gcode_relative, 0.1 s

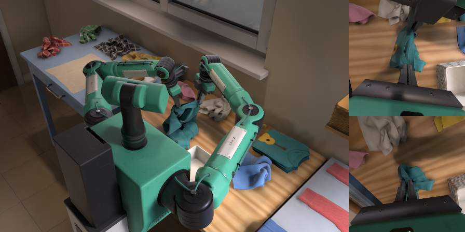R 595 218 169, -10 15 -98, -30 -95 -12, 7. L 480 253 190, 26 -9 -96, -31 -95 0, 2. Base. Camera -392 -656 1114, 54 57 -62, 73 -69 0

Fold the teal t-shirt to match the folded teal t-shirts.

T1 G91 G1 X-6.2 Y-0.8 Z7.0 A-0.2 B0.1 C-3.2 S4.9
T2 G91 G1 X-3.4 Y6.4 Z6.9 A-0.1 B0.2 C-3.2 S2.1
